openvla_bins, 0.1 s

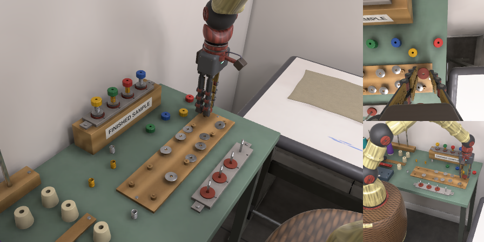R 77 -49 1019, -7 79 61, 54 -48 69, 34. Camera 623, 7 -79 -60

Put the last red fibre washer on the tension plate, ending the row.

133 128 117 128 128 128 55
